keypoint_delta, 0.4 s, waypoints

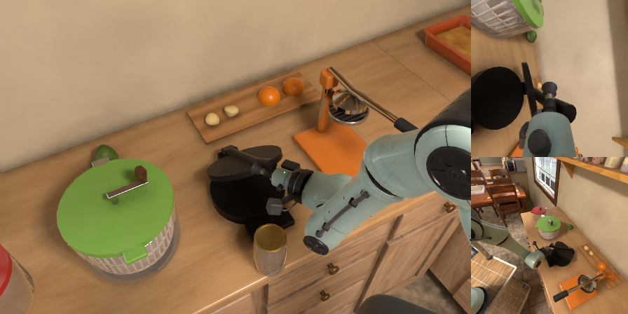R 9 675 551, -81 17 56, -11 -98 13, 40. Camera 1805, -3 76 65, 100 5 0

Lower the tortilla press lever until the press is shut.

R530535495497535457472540449
